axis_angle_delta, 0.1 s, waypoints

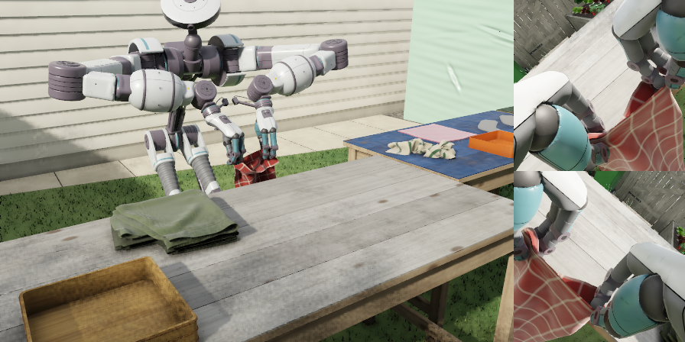R 639 -89 887, 3 0 -100, 97 22 3, 0, tips 23 59 152, 30 75 154, 6 59 152. L 640 51 886, 3 0 -100, -97 23 -3, 0, tips 23 -50 151, 29 -70 154, 6 -70 153. Base. Camera 2004 -803 1383, -81 48 -33, 52 86 -2

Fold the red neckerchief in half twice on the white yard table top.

right position: 2.3 0.0 -1.9; rotation: 0.03 -1.00 -0.02 4.4; thumb: 0.2 2.4 -1.3; index: -0.1 -1.7 -0.6; middle: 0.0 -0.5 -0.3
left position: 2.4 0.1 -1.9; rotation: 0.04 -1.00 -0.05 4.3; thumb: 0.2 -2.3 -1.0; index: 0.0 1.7 -0.7; middle: 0.0 0.7 -0.4
base: 0.0 0.0 0.0
